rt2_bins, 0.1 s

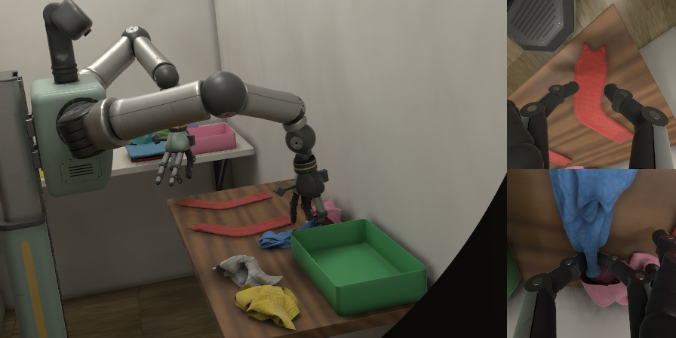R 611 -259 36, 10 1 -99, -16 99 0, 2, tips 0 -12 144, 23 77 145, 0 8 144, -23 78 145. L 362 194 93, 0 -1 -100, 72 70 -1, 30, tips 0 25 145, 23 -103 129, 0 -23 147, -23 -100 131. Base. Camera -4 -1859 686, 27 92 -27, 95 -30 -9

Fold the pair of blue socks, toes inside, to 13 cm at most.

0 125 128 131 129 123 126 255 128 128 128 128 128 128 128 128 128 128 128 128 128 128 128 128 128 128 194 128 128 128 128 128 128 128 128 128 128 128 128 128 128 128
